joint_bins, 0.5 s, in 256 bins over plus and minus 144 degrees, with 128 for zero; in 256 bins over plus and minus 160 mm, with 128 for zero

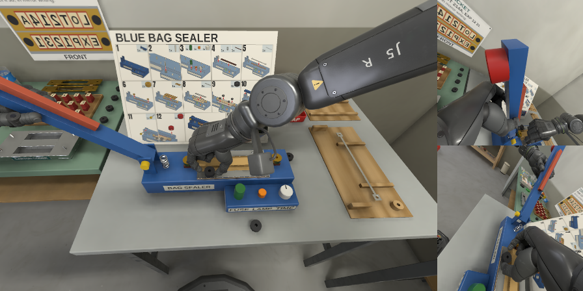R joints 151 19 -140 122 -25 13 145, 393 -3 88, 0 1 -100, 25 97 1, 17, tips 15 24 124, 16 70 125, 7 43 74, -10 40 66, -22 39 60. L joints 98 97 -83 117 164 -36 11, 431 270 243, -3 -99 -17, -100 3 0, 16, tips 15 -25 124, 15 -66 126, 6 -45 62, -10 -43 55, -22 -41 51. Torso joints 171. Base. Head -4 40. Camera 165 -4 446, 64 -6 -77, -7 -100 1

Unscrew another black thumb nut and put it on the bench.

128 128 128 128 128 128 128 47 128 128 128 128 128 128 128 128 128 128 128 128 128 128 128 128 128 128 128 128 128 128 3 128 128 128 128 128 128 128 128 128 128 128 128 128 128 128 128 128 128 128 128 128
